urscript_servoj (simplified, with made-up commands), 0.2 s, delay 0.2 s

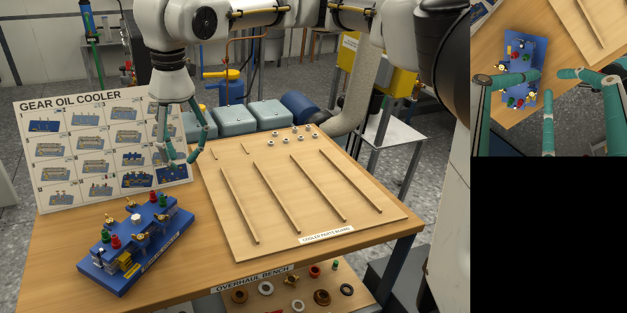R joints 68 77 -69 131 86 -93 -84, 427 -349 1080, 0 0 -100, -74 67 0, 29, tips 0 -21 200, 19 11 199, -18 10 200. Torso joints 497. Base. Camera 244 213 1483, 9 -82 -56, -99 -12 1
servoj([1.1923, 1.3408, -1.1978, 2.2926, 1.5033, -1.6279, -1.4681])
rq_move(212)
set_thumb([0.000, -0.021, 0.200])
set_index([0.019, 0.011, 0.199])
set_middle([-0.018, 0.010, 0.200])
set_torso([0.497])
set_base([0.000, 0.000, 0.0000])

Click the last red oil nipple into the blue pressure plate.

halt
